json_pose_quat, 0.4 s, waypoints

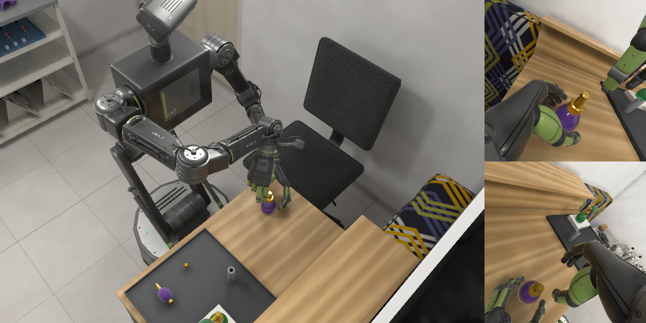R 463 30 157, 2 -1 -100, 50 -87 2, 52, tips 15 13 124, 23 81 126, 7 80 125, -10 40 66, -22 39 60. L 464 70 49, 22 -85 -48, -97 -26 1, 67, tips 15 -6 125, 21 -88 125, 4 -88 126, -13 -89 122, -28 -90 109. Base. Camera 945 -609 1332, -42 45 -79, 72 70 2
{"right": {"position": [0.463, 0.030, 0.157], "rotation": [0.009, 0.966, 0.258, 0.010], "gripper": 0.052, "thumb": [0.015, 0.013, 0.124], "index": [0.023, 0.081, 0.126], "middle": [0.007, 0.080, 0.125], "ring": [-0.010, 0.040, 0.066], "little": [-0.022, 0.039, 0.060]}, "left": {"position": [0.464, 0.070, 0.049], "rotation": [0.312, 0.684, -0.523, 0.402], "gripper": 0.067, "thumb": [0.015, -0.006, 0.125], "index": [0.021, -0.088, 0.125], "middle": [0.004, -0.088, 0.126], "ring": [-0.013, -0.089, 0.122], "little": [-0.028, -0.090, 0.109]}, "base": [0.000, 0.000, 0.000]}

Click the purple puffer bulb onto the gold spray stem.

{"right": {"position": [0.463, -0.069, 0.155], "rotation": [0.009, 0.871, 0.491, 0.005], "thumb": [0.014, 0.013, 0.124], "middle": [0.007, 0.081, 0.125], "ring": [-0.010, 0.041, 0.066], "little": [-0.021, 0.039, 0.059]}, "left": {"position": [0.462, 0.092, 0.089], "rotation": [0.310, 0.687, -0.524, 0.397], "little": [-0.028, -0.090, 0.110]}}
